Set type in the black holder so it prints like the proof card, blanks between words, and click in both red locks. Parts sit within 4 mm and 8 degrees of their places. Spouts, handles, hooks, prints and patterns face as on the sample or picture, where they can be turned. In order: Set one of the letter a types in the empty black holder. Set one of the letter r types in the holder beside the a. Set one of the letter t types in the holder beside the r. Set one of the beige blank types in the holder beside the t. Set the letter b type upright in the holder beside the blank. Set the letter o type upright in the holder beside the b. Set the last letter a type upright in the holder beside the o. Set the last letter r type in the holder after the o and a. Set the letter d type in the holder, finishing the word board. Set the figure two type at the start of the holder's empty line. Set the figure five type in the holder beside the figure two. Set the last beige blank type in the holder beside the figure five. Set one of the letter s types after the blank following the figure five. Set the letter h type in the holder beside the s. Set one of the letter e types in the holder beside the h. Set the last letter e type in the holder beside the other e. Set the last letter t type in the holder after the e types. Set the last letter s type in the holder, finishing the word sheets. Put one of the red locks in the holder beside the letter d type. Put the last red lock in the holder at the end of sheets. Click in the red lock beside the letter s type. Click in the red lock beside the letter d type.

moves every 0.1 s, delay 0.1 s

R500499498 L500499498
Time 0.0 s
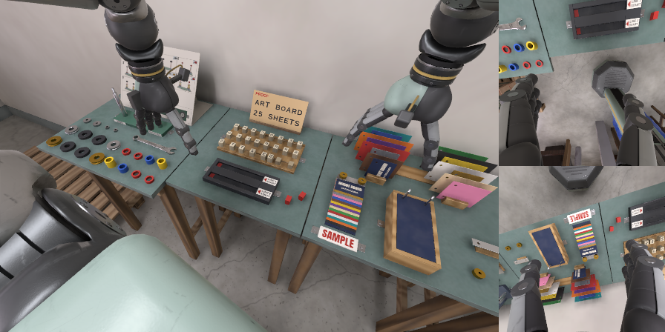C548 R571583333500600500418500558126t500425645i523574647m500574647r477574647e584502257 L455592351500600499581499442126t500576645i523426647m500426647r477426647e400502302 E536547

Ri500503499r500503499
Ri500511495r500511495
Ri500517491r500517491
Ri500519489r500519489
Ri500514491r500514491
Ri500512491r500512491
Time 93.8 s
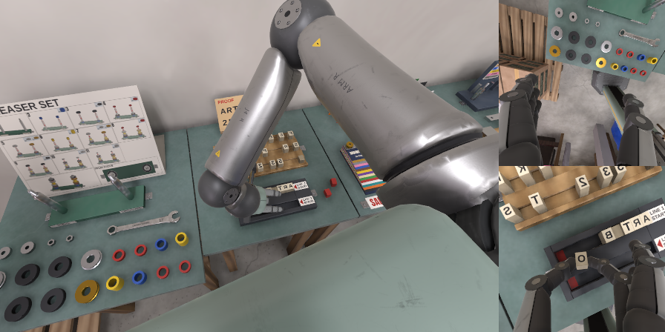C556 R504663322511590542599493489012t500484644i523578645m500514646r477584643e522547337 L372587253501600499592499539126t500576645i523426647m500426647r477426647e386498181 E477556

R501502495
R501502496
R501502497
R501502498
hold
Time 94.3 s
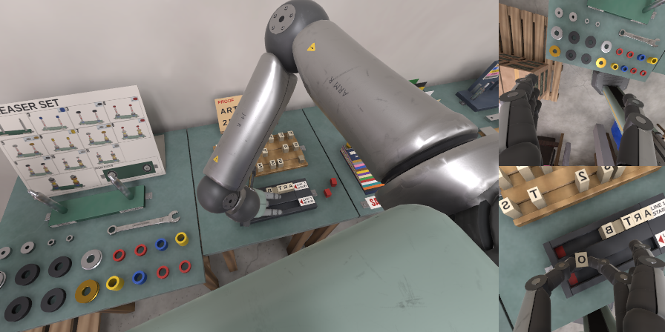C556 R504664321511590542599493489012t500484644i523578645m500514646r477584643e521549337 L372587253501600499592499539126t500576645i523426647m500426647r477426647e386498181 E477556

hold
Rt500507498m500488496r500504498
Rt500502499m500496499r500501499
R501502499t500499500m500501500r500499500
Rr500499501
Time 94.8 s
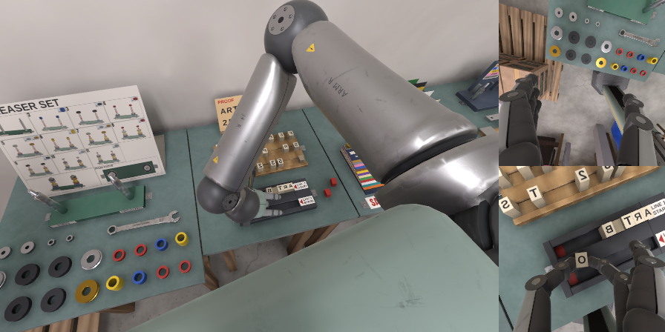C556 R504664320511590542599493489014t500483644i523578645m500515646r477585643e521549337 L372587253501600499592499539126t500576645i523426647m500426647r477426647e385498181 E477556

Rt500499500
Rt500499500m500501500
Rt500496500i500505498m500503500r500502499
R502499500t500492500i500511494m500508500r500508495
R501497500t500489500i500514492m500511500r500509494
R501495500t500490500i500513492m500510500r500512491
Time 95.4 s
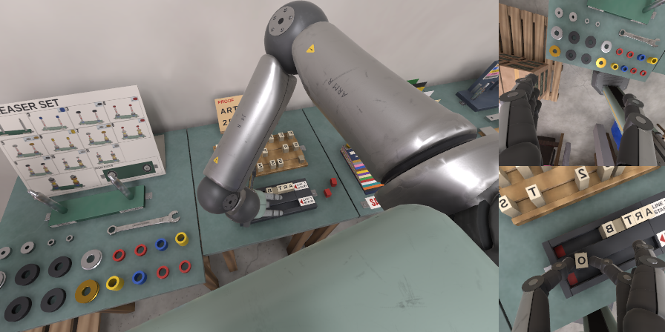C556 R504664321511590541599493489028t500476645i523586641m500522646r477590639e521549337 L372587253501600499592499539126t500576645i523426647m500426647r477426647e386498181 E477556

R501494499500501500500i500513491
R501493499499503501500i500511492r500505496
R501493500498507501500i500508493r500504497
R501494501497511501500r500504497
R501497501496514501500i500502498
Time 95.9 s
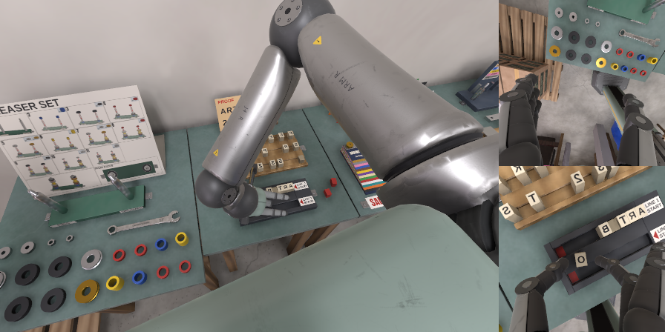C556 R504661321514592538598493480041t500470645i523599632m500529646r477598633e524546338 L372587253501600499592499539126t500576645i523426647m500426647r477426647e386498181 E477556

R501499500496515501500i500502498r500504496
R500499500496516501500
R501499501496517502500r500504496
R501499501496517502500
R502500500496517502500i500503498r500504496
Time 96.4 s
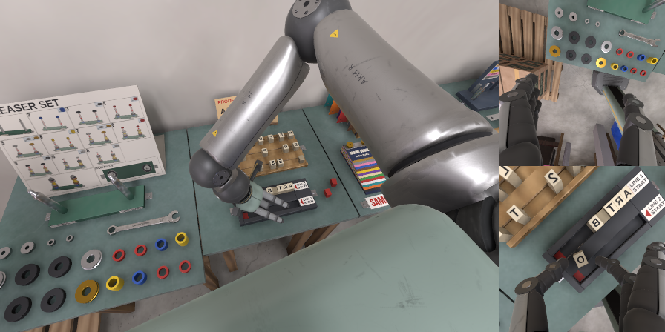C556 R504661321522594525587493452041t500470645i523598633m500529646r477599632e530546340 L372587253501600499592499539126t500576645i523426647m500426647r477426647e386498181 E477556

R502500500496516503500
R501500501496517503500i500504496
R501499501496517503500i500503497
R501499500497516503500e516499504
R501499501497516504500r500504496
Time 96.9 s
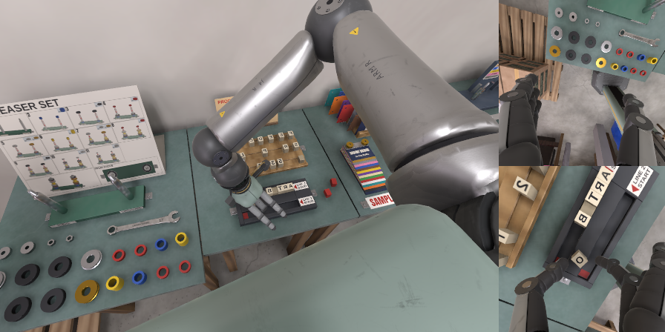C556 R504660321522597511568492427041t500470645i523602630m500529646r477598633e539547342 L372587253501600499592499539126t500576645i523426647m500426647r477426647e386498181 E477556

R502500501497517504500
R502500500497517504500
R502500500498517504500
R501499501498516504500r500504496
R502499500498516504500
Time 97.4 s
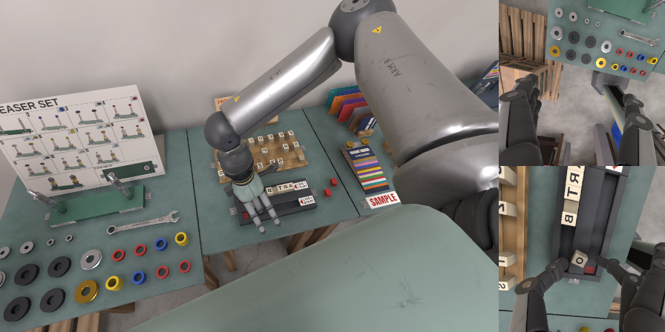C556 R504660321517599500543492410041t500470645i523602629m500529646r477598633e548548343 L372587253501600499592499539126t500576645i523426647m500426647r477426647e386498181 E477556

R502500500498517505500
R502500500499517505500e520501501
R502500500499516505500r500504496
R502499500499516505500
R502500499499516505500
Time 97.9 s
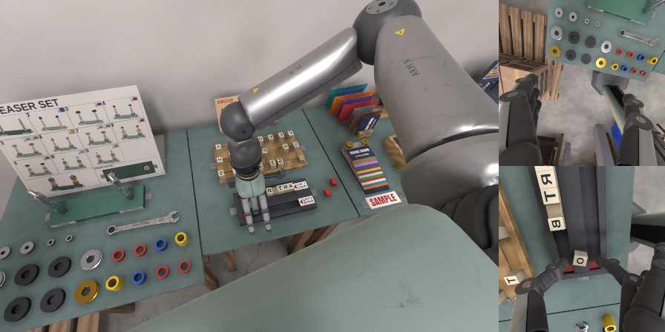C556 R504661322507600493513492401041t500470645i523602629m500529646r477598633e560550343 L372587253501600499592499539126t500576645i523426647m500426647r477426647e385498181 E477556

R502500500500515504500
R501499500500513503500r500504496
R501499500500509503500
R501500499500505502500
hold
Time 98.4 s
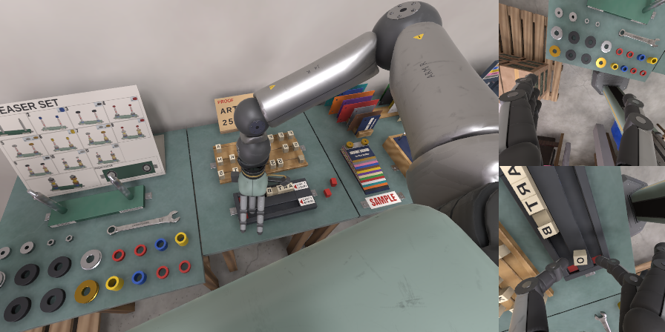C556 R504661322500600492493492401041t500470645i523602629m500529646r477597634e566552343 L372587253501600499592499539126t500576645i523426647m500426647r477426647e385498181 E477556

R501499500500501500500r500504496
hold
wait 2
Rr500504497
hold
hold
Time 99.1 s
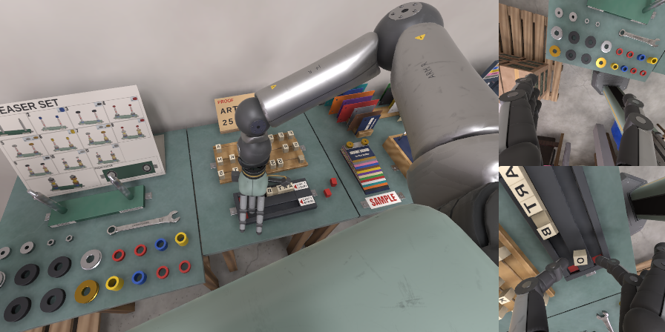C556 R504660322500600492492492401041t500470645i523602629m500529646r477598633e566552343 L372587253501600499592499539126t500576645i523426647m500426647r477426647e385498181 E477556

R501502499t500503500m500497500r500504496
R501504499t500504500m500495500
R500504499t500504500
R500503500500501500500t500504500m500495500
R501503500t500504500m500495500
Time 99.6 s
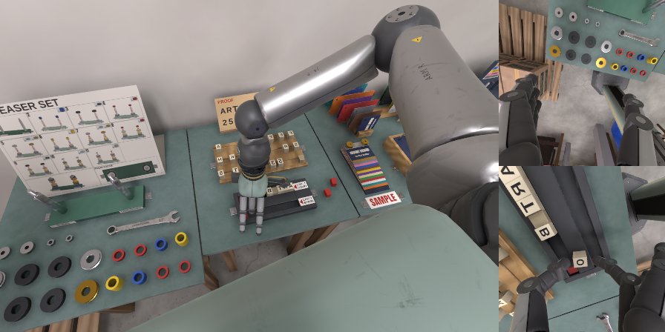C556 R504662322500600492492492401033t500473645i523602629m500524646r477598633e566553343 L372587253501600499592499539126t500576645i523426647m500426647r477426647e385498181 E477556

R501502499t500504500m500495500
Rt500504500m500495500
Rt500504500m500495500
Rt500504500m500495500
R501499500t500504500m500495500
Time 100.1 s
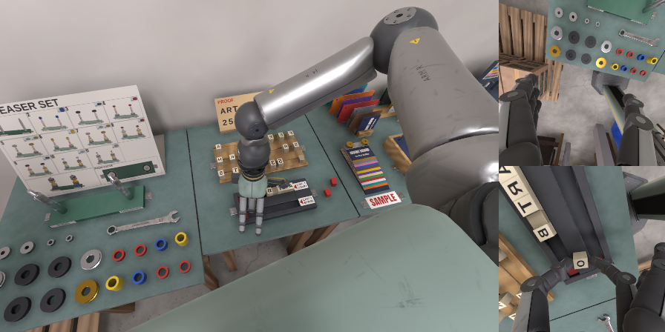C556 R504663322500600492492492401021t500478645i523602629m500517647r477598633e566554343 L372587253501600499592499539126t500576645i523426647m500426647r477426647e385498181 E477556

R501497500t500504500m500495500
R501493500t500503499i500499501m500495498r500504497
R501490499t500506498i500495504m500489495r500501499
R501488499t500510496i500494505m500484492r500497502
R503489501500498500500i500494505m500485493r500493505
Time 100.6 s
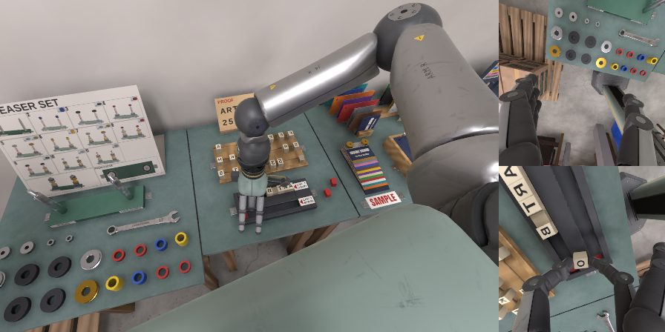C556 R504659322500600492492492401017t500480645i523599632m500515646r477599633e566551343 L372587253501600499592499539126t500576645i523426647m500426647r477426647e385498181 E477556

R505492504500496500500t500511496i500494505m500485494r500494505
R508496508500492501500i500494505r500493505e507491499
R511498511500488500500i500493505r500493504e508494499
R514500513500486500500i500493504r500494504e509497498
R514501513500486500500i500494504r500493504e508496498
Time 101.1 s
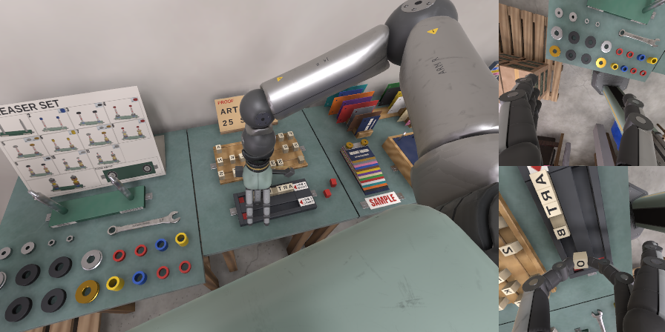C556 R508658327501600492509492401017t500480645i523590639m500515646r477588640e571549342 L372588253501600499592499539126t500576645i523426647m500426647r477426647e385498181 E477556

R512500512500488500500i500494504r500493504
R509500509500491500500i500493504
R505500504500494500500i500496502r500496502
R503500502r500496502
Ri500499500
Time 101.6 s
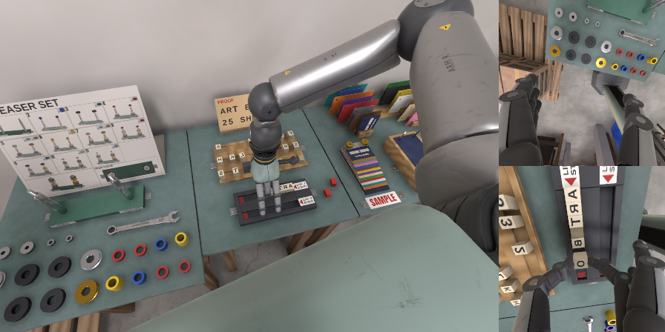C556 R512658331502600492524492403017t500480645i523582643m500515646r477581644e573547341 L372587253501600499592499539126t500576645i523426647m500426647r477426647e385498181 E477556

Ri500498501
hold
Ri500497501r500499500
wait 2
R501504499
R500509499
R500512499
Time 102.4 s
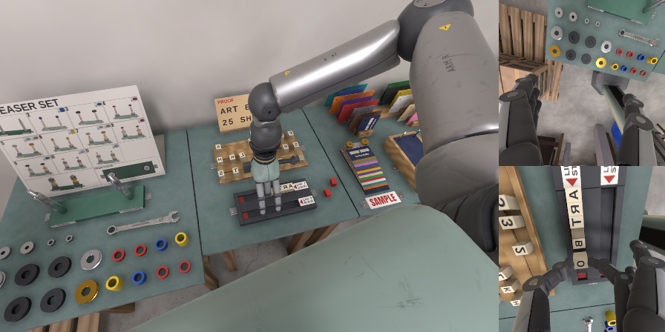C556 R512659331502600492523492403017t500480645i523578645m500515646r477578645e572548342 L372587253501600499592499539126t500576645i523426647m500426647r477426647e385498181 E477556

R501511500
R502509500
R502508499
R502506499
R502504499
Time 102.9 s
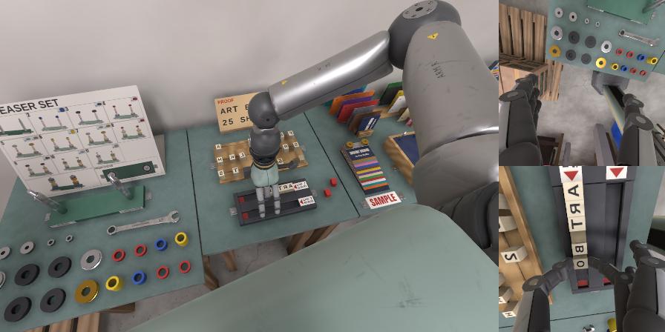C556 R512665331502600492523492403016t500480645i523579645m500514646r477578645e572552342 L372587253501600499592499539126t500576645i523426647m500426647r477426647e385498181 E477556

hold
hold
R502500500t500508497i500499500m500489496r500499500
Rt500503499i500499500m500496499r500499500
Rt500499500i500501500m500501500r500501500
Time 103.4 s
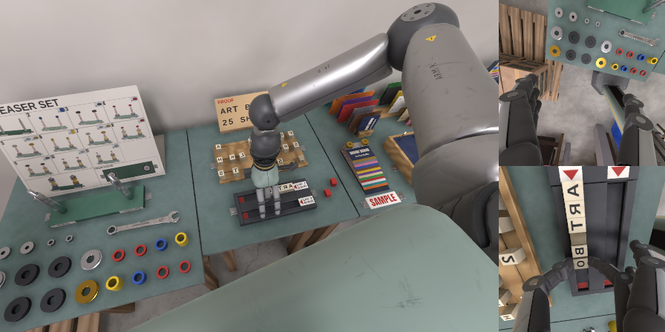C556 R512665331502600492523492403017t500480644i523578645m500515646r477578645e572552342 L372587253501600499592499539126t500576645i523426647m500426647r477426647e385498181 E477556

Ri500501500r500501500
Rt500499500
Rt500499500m500500499
R502497499t500496500m500502500
R502493499t500492500i500508496m500509500r500508496
R501489500t500487500i500514492m500512500r500514492
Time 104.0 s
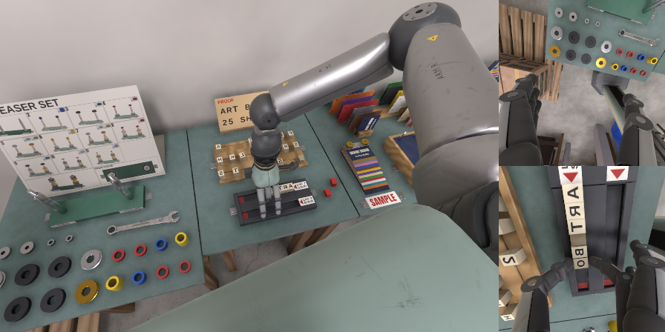C556 R513664331502600492523492403025t500476645i523580644m500519646r477580644e573551342 L372587253501600499592499539126t500576645i523426647m500426647r477426647e385498181 E477556

R499487500t500492500i500518489m500510500r500519488
R496489503t500496500r500513491
R493492509i500511492r500511492
R485495520i500507494r500507495
R476498529r500505496e474498504
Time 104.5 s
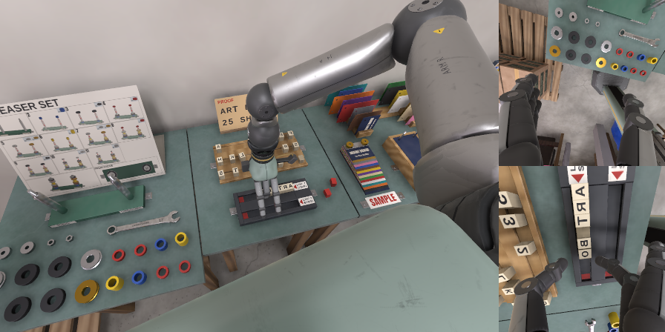C556 R509659336502600492523492403042t500469645i523601631m500529646r477601631e570549342 L372587253501600499592499539126t500576645i523426647m500426647r477426647e385498181 E477556

R471499534e467499504
R470499536r500501499e466500503
R469499537i500503498r500502498e465503502
R469500537e463504501
R469499537i500504496e458503498
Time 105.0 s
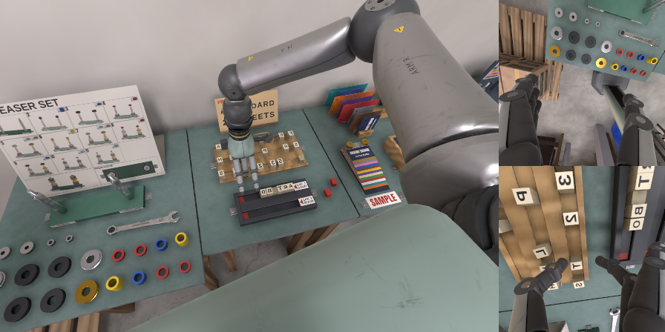C556 R492659356502600492523491403042t500469645i523600631m500529646r477601631e552549343 L372587253501600499592499539126t500576645i523426647m500426647r477426647e385498181 E477556

R470500537
R470499537
R473500534
R478500528
R484500521
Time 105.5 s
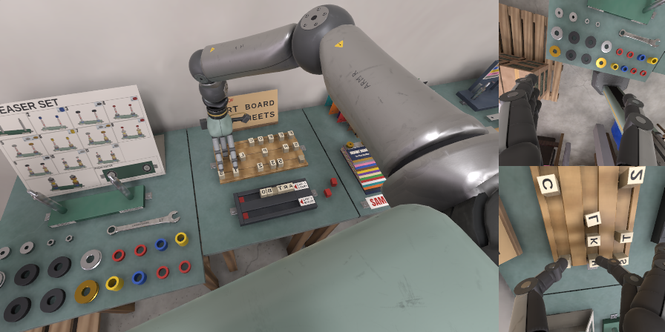C556 R476659374502600491524491403042t500469645i523603629m500529646r477601631e529553339 L372587253501600499592499539126t500576645i523426647m500426647r477426647e386498180 E477556

R491498513
R497498505
R501499501
hold
hold
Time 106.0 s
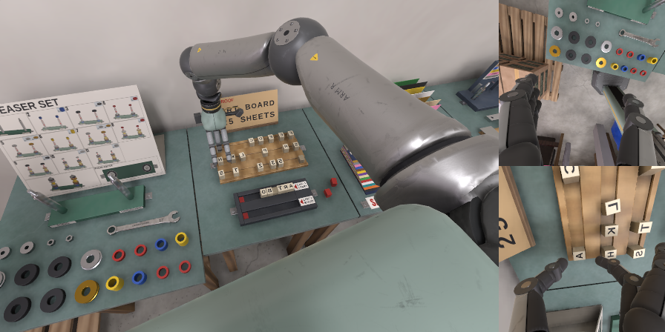C556 R473659378502600492524492403042t500469645i523603629m500529646r477601631e523555337 L372587253501600499592499539126t500576645i523426647m500426647r477426647e386498180 E477556

hold
hold
R501504500500499500500t500503500m500497500r500502498
R501509500t500504500m500496500
R501512499t500504500
R501512499t500504500m500496500
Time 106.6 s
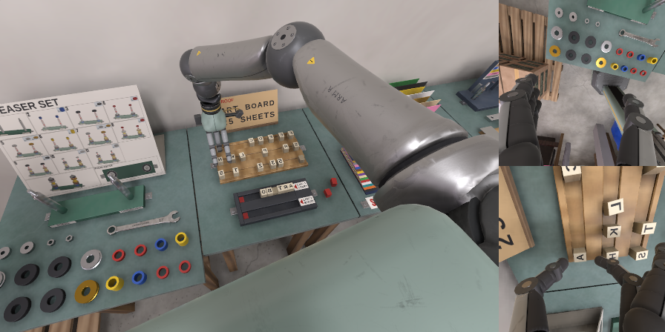C556 R473662378502600492524492403037t500471645i523603629m500526646r477600631e521558337 L372587253501600499592499539126t500576645i523426647m500426647r477426647e386498180 E477556

R501509499t500504500m500496500
R501505499t500504500m500496500
Rt500504500m500496500
R502500499t500504500m500496500
Rt500504500m500496500
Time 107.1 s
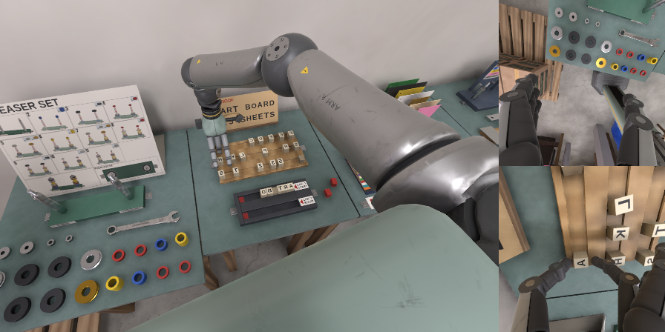C556 R473666378502600492524492403027t500476645i523603629m500521646r477600631e520560336 L372587253501600499592499539126t500576645i523426647m500426647r477426647e386498180 E477556

Rt500504500m500496500
R501495499t500504500m500496500
R501490499t500504500m500496500
R502484499t500500501m500499500
R503482498t500503499i500498502m500493498r500501499
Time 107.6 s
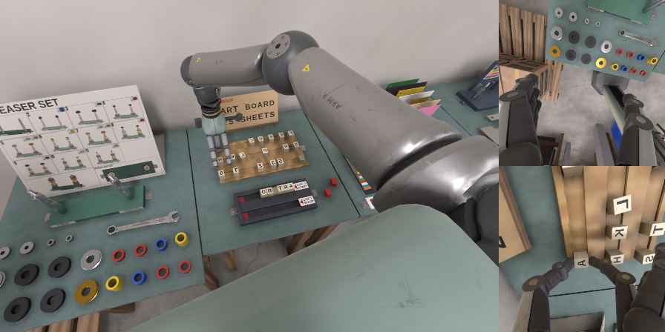C556 R473663378502600492524492403019t500480645i523603629m500517647r477600631e521557336 L372587253501600499592499539126t500576645i523426647m500426647r477426647e386498180 E477556

R505483495t500507497i500495504m500487495r500498502
R509488489t500510496i500494505m500485494r500494505
R516493479i500494505r500493506
R522497470t500511496i500494505m500485494r500493505
R527499464i500494505r500494504
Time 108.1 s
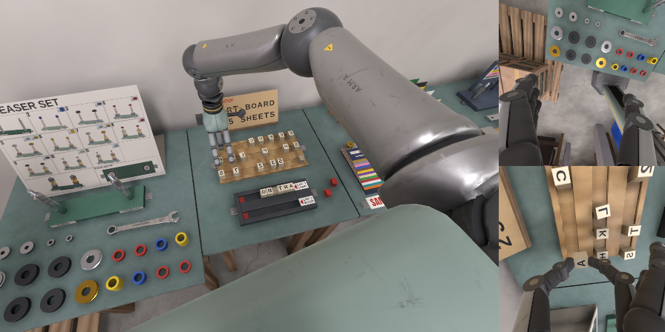C556 R478657372502600492524492403017t500481644i523597634m500515646r477594636e535551341 L372587253501600499592499539126t500576645i523426647m500426647r477426647e386498180 E477556

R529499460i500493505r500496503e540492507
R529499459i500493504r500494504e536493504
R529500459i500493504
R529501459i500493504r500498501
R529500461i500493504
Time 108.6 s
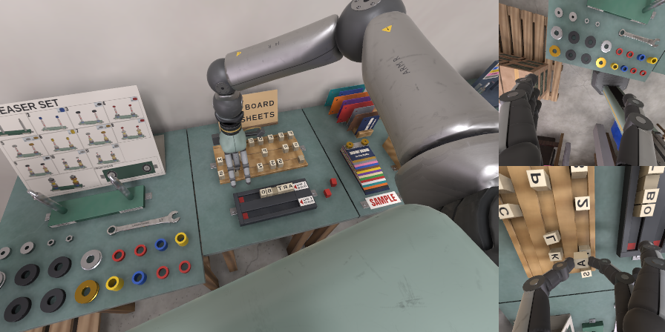C556 R493657351502600493524492403017t500481644i523587640m500515646r477586642e556548343 L372587253501600499592499539126t500576645i523426647m500426647r477426647e385498181 E477556

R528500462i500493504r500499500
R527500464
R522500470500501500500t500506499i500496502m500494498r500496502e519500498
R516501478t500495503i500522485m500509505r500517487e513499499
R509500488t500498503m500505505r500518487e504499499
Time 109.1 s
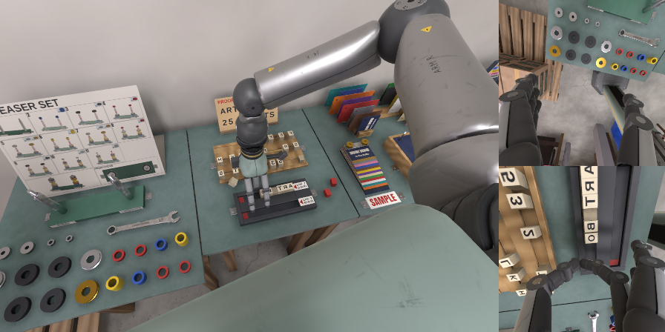C556 R506658333502600493523493403000t500489642i523580645m500504642r477585642e568548342 L372587253501600499592499539126t500576645i523426647m500426647r477426647e385498181 E477556

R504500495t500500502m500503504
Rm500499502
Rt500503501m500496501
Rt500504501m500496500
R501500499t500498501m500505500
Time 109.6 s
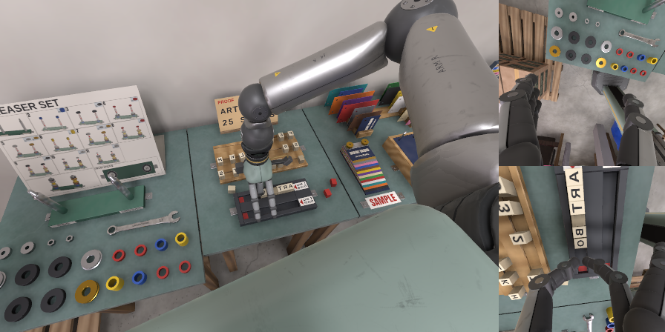C556 R507658330502600493523492403001t500489645i523602630m500507647r477602629e569548342 L372587253501600499592499539126t500576645i523426647m500426647r477426647e385498181 E477556

R499500499500501500500t500494500m500509500
R494500501501503498500t500490500m500513500
R486500503501505496500t500488500m500513500
R478501505501508494500t500487500m500513500
R472502506501510492500
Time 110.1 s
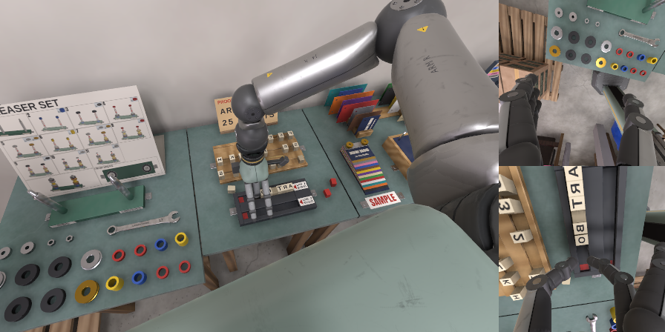C556 R503658332506600493517492402021t500480645i523602629m500519647r477602629e559549343 L372587253501600499592499539126t500576645i523426647m500426647r477426647e385498181 E477556

R470502506501511491500m500505500
R471502506501512491500
R473502506501511492500e450498493
R478501505500508494500e457494491
R484500504500506495500e468497493
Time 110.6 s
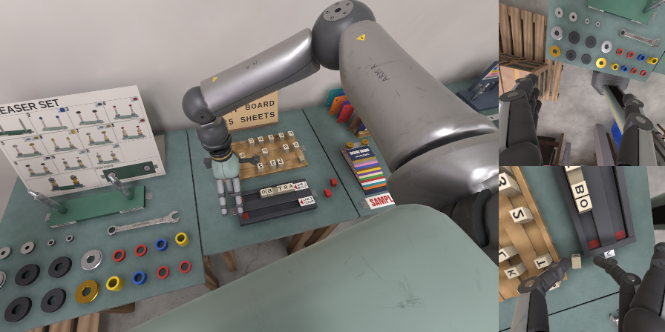C556 R488660335520598492496492400035t500472645i523602629m500526647r477602629e533550341 L372588253501600499592499539126t500576645i523426647m500426647r477426647e386498181 E477556

R492500502500504497500
hold
R501500500
hold
hold
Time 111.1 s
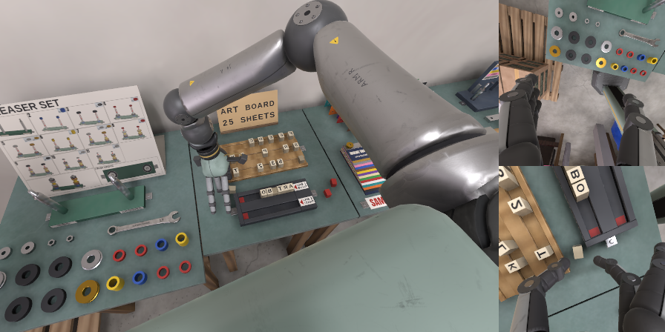C556 R484660336524597490491492401036t500472645i523602629m500526647r477602629e529550339 L372588253501600499592499539126t500576645i523426647m500426647r477426647e385498181 E477556

hold
hold
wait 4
R502499500
hold
hold
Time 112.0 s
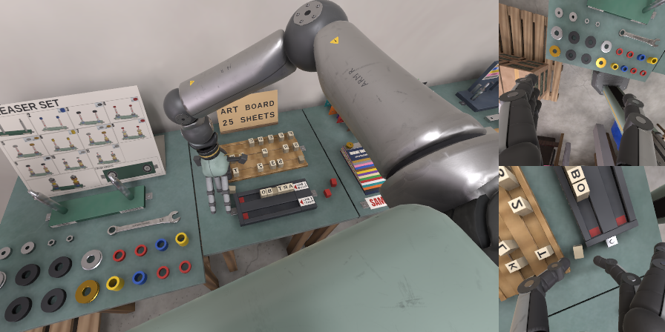C556 R484660336523597490491492401036t500472645i523602629m500526647r477602629e529550340 L372588253501600499592499539126t500576645i523426647m500426647r477426647e386498181 E477556

R503500499501501506500t500502500m500499500
R504500500502503513500t500503499m500496499
R506500500502503517500t500506498i500497502m500491497r500497502
R507501499502503518500t500502499i500501500m500497499r500500499
R506501499502503517500t500500501m500501500r500501499
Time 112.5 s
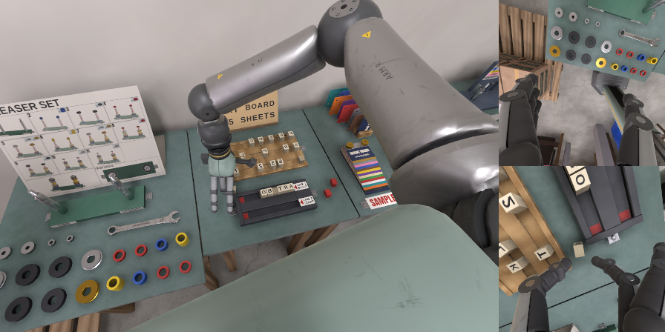C556 R485661336501600493489493401026t500476644i523600631m500520645r477600631e548550343 L372587253501600499592499539126t500576645i523426647m500426647r477426647e385498181 E477556

R505501499502504518500t500499501
R504501499502503518500m500503501
R505502499502503517500
R505502499503503517500
R506502499503503516500
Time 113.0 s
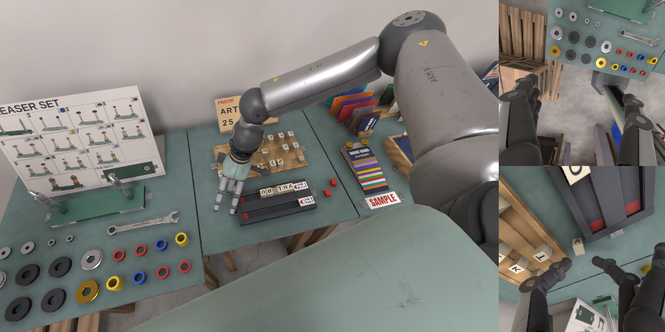C556 R486662336469595498484493401031t500475645i523602629m500524646r477603629e574556341 L372588253501600499592499539126t500576645i523426647m500426647r477426647e385498181 E477556

R505501499502503513500
R503500499502502510500
R502500499501501506500
R501500499500500503500
hold
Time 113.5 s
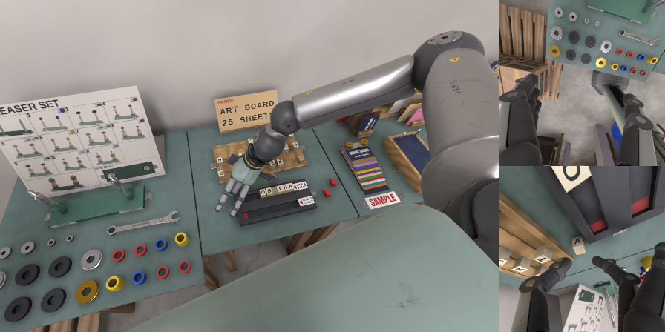C556 R487662336454589502482493402031t500475645i523602629m500524646r477603629e586560337 L372588253501600499592499539126t500576645i523426647m500426647r477426647e385498181 E477556

hold
R501499500
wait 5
R500499499
hold
hold
R501500499
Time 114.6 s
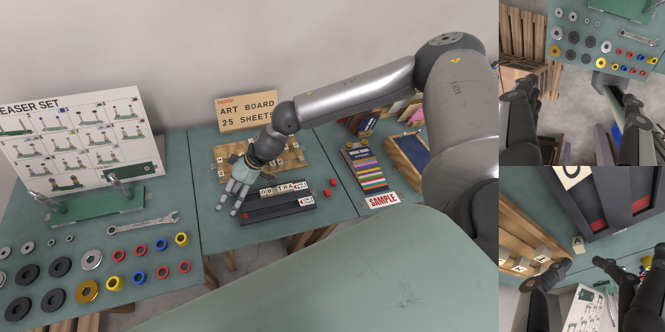C556 R487662336454589501483493402031t500475645i523602629m500524646r477603629e586560337 L372588253501600499592499539126t500576645i523426647m500426647r477426647e385498181 E477556

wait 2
R501503499
R501507499
R501509500e496504501
R500510500e494503502
R500510499
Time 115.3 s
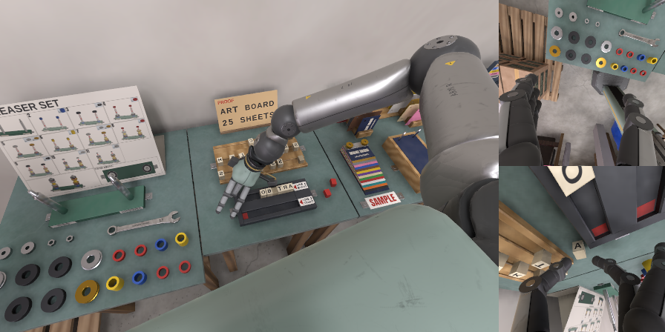C556 R487666336454589501483493402031t500475645i523602629m500524646r477603629e585562338 L372587253501600499592499539126t500576645i523426647m500426647r477426647e385498181 E477556

R501508499
R501505500
R501504499
hold
hold
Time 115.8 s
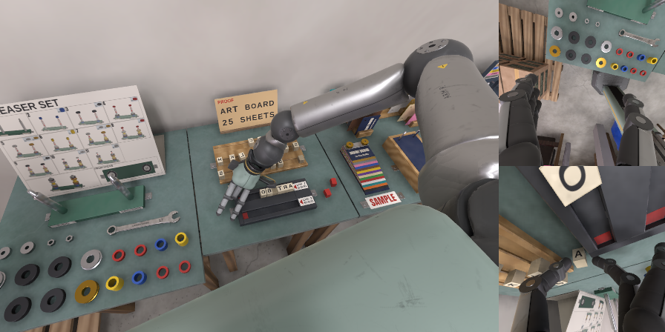C556 R487669336454589501483493402031t500475645i523602629m500524646r477603629e584563338 L372587253501600499592499539126t500576645i523426647m500426647r477426647e385498181 E477556

R501499500
hold
Rt500502500m500499500
Rt500505500m500496500
R501500499t500505500
Rt500505500m500496500
Rt500505500m500496500
Rt500505500m500496500
